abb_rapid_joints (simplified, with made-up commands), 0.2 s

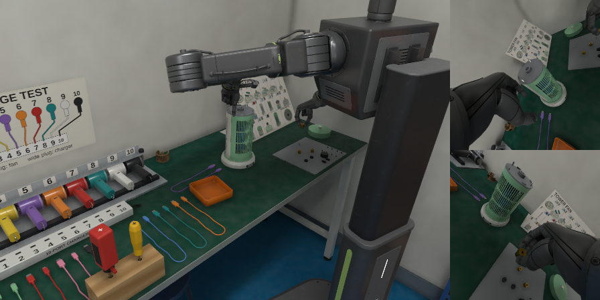R joints 72 44 -117 132 13 -70 95, 372 -90 1006, 0 1 -100, 96 29 1, 11, tips 12 28 104, 20 52 105, 5 51 105, -8 35 49, -18 34 45. L joints 72 73 -93 130 50 -47 41, 430 203 1096, 0 -2 -100, -86 50 -1, 23, tips 13 -15 104, 13 -64 105, 6 -37 62, -8 -33 55, -18 -33 50. Torso joints 916. Base. Camera -588 836 1582, 76 -45 -48, -50 -87 2
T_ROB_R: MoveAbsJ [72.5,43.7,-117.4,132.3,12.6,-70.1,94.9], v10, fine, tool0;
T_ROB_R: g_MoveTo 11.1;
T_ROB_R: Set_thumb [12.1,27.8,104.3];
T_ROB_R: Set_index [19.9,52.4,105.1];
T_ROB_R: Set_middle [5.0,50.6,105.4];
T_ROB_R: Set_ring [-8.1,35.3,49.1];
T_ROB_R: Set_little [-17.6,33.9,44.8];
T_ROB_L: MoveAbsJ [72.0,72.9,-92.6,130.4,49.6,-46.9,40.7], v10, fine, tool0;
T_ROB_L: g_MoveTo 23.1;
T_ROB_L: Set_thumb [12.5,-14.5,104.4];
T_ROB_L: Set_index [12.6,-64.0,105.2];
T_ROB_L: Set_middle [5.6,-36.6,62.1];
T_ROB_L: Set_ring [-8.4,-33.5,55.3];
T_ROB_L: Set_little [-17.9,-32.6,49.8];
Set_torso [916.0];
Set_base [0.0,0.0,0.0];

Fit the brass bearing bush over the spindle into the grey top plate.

T_ROB_R: MoveAbsJ [81.8,41.0,-111.7,134.9,27.4,-72.2,89.7], v300, fine, tool0;
T_ROB_R: g_MoveTo 0.0;
T_ROB_R: Set_thumb [12.0,34.5,102.5];
T_ROB_R: Set_index [19.4,49.6,104.3];
T_ROB_R: Set_middle [5.0,46.4,103.5];
T_ROB_R: Set_ring [-8.2,35.8,48.5];
T_ROB_R: Set_little [-17.6,34.9,43.9];
T_ROB_L: g_MoveTo 23.4;
T_ROB_L: Set_thumb [12.4,-14.7,104.4];
T_ROB_L: Set_index [12.6,-64.4,105.0];
T_ROB_L: Set_middle [5.6,-36.9,61.8];
T_ROB_L: Set_ring [-8.4,-33.4,55.3];
T_ROB_L: Set_little [-17.4,-32.4,49.3];
Set_base [-0.1,-0.2,0.0];
